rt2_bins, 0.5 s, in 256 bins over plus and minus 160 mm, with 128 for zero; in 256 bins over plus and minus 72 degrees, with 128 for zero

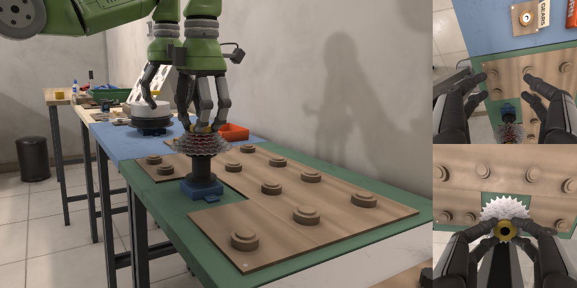R 361 -1 129, 0 0 -100, 9 -100 0, 21, tips 18 -18 146, 18 18 145, -18 18 145, -18 -17 145. L 382 220 141, 0 0 -100, 98 -19 0, 62, tips 18 39 146, 18 -39 147, -18 -39 147, -18 39 147. Base. Camera 104 -527 245, 47 85 -25, 88 -48 1

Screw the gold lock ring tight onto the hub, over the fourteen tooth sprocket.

0 128 128 129 128 128 126 211 129 121 130 127 139 132 127 138 131 127 116 132 128 128 128 128 128 128 128 128 128 128 128 128 128 128 128 128 128 128 128 128 128 128
